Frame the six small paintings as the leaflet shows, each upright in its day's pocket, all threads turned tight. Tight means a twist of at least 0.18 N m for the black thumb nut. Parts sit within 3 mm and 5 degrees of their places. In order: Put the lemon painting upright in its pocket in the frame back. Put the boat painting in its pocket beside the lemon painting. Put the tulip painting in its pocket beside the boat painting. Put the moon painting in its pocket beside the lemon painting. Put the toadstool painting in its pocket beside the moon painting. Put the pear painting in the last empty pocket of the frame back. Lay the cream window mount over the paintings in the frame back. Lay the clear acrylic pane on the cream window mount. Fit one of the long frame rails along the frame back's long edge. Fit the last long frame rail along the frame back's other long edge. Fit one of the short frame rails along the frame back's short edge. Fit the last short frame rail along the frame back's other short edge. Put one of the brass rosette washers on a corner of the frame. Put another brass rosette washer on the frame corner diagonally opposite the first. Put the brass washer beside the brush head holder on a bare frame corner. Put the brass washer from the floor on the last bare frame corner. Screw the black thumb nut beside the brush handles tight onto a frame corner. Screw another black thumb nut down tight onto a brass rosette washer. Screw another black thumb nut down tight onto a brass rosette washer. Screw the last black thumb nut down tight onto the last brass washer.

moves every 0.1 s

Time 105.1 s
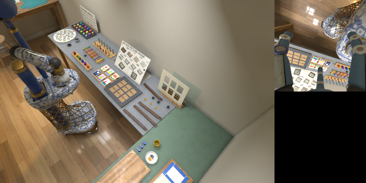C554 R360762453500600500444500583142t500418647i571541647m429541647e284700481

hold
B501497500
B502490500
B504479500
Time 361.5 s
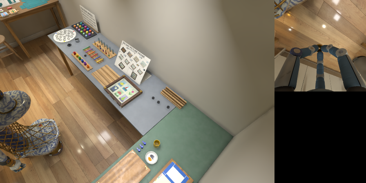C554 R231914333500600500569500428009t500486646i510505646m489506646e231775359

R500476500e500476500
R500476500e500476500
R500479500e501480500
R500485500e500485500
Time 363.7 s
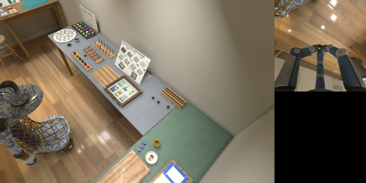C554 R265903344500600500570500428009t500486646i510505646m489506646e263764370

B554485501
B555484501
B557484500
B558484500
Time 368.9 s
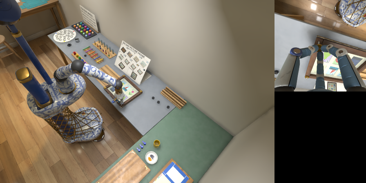C554 R461819454500600499450501587009t500486646i510505646m489506646e395709455

R507499505
R502502501501499500500
R500500500
hold
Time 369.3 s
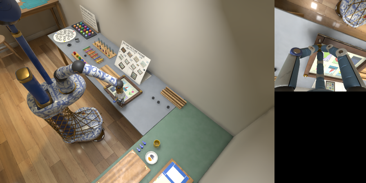C554 R462820454500600500448500585009t500486646i510505646m489506646e396710455

hold
R500500500
R500502500
R499505499
R499506499
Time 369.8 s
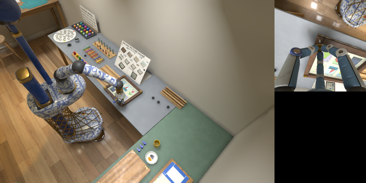C554 R462821454500600500448500585009t500486646i510505646m489506646e396711455

R499505499
R499505500
R499505500
R499505499
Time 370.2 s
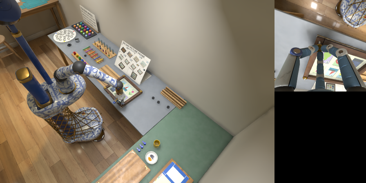C554 R461823454500600500448500585009t500486646i510505646m489506646e397711454

R498505499
R499505499
R499505500
R500505500
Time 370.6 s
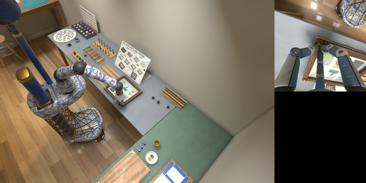C554 R461826454500600500448500585009t500486646i510505646m489506646e398712454

R500505500
R500505500
R500506500
R499506500
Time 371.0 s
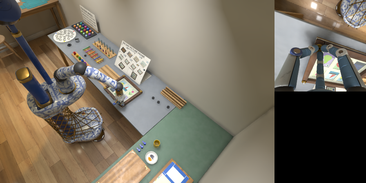C554 R461828454500600500448500585009t500486646i510505646m489506646e399714454

R500505500
R500505500
R500505500
R500505500
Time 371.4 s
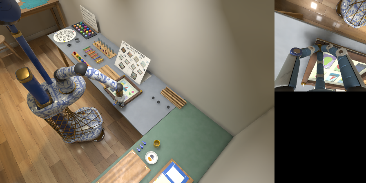C554 R461830454500600500448500585009t500486646i510505646m489506646e399715454

R500505500
R500505500
R500505500
R499505500
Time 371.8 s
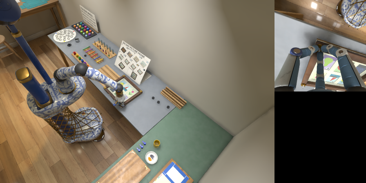C554 R461831454500600500448500585009t500486646i509506646m489506646e400716454

R500500500
hold
hold
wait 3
R500500500500501500500t500514492i481489486m519489486
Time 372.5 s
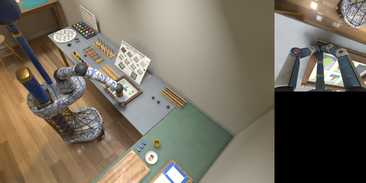C554 R461831454500600500448500585009t500486646i509506646m489506646e400716454

R500500500500502500500t500505496i492495493m509495493
R500500500500502500500t500493500i507504499m495503499
Rt500488501i513508501m489507501
Rt500487502i514509502m487508502
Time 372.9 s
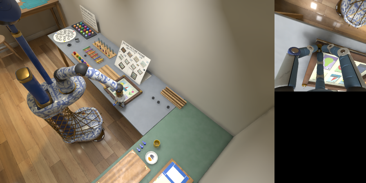C554 R461831454500600500450500587012t500484645i511506644m488507644e400716454

Rt500492502i510506502m491506502
Rt500498500m496502500
R500498500i501500500
R499489500
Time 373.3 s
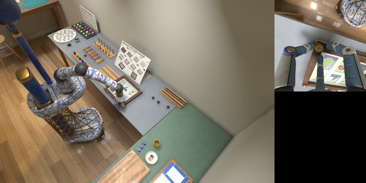C554 R461831454500600500450500587036t500474646i523513647m477513646e400715454

R498479503
R492477512
R484481524i499500500
R476486536499499500500
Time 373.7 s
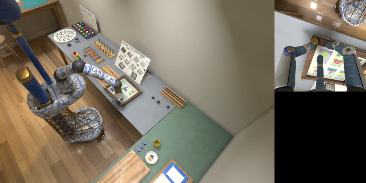C554 R459824457500600500450500587036t500474646i523513647m477513646e395708457

R471490544500498501500
R468493547500498501500
R467495548500498501500
R467496549
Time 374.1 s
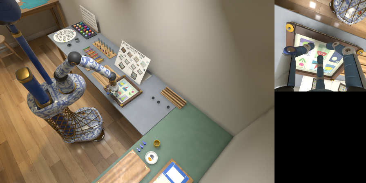C554 R447820475501600499448501586036t500474646i522513647m477513646e389699467

R467497549500498501500
R467498548
R467498548501499501500
R468498549501498500500
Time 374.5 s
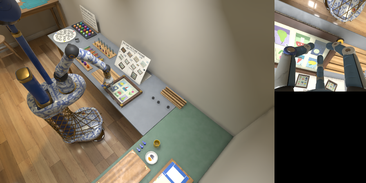C554 R433819495500600499446501584036t500474646i522513647m477513646e384693478

R468499548
R467499548500498501500
R467500548
R467500549
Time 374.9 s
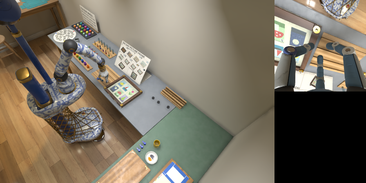C554 R417819518500600499444501583036t500474646i522513647m477513646e380691489

R467500548501498501500
R467500548
R467501548500498500500
R467501549
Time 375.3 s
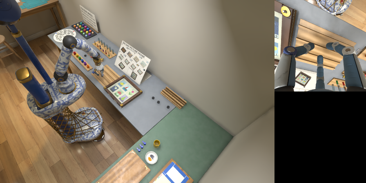C554 R403819538500600499442501582036t500474646i522513647m477513646e376690500

R467501549500498500500
R468502548
R467502548501499501500
R467502548501498501500
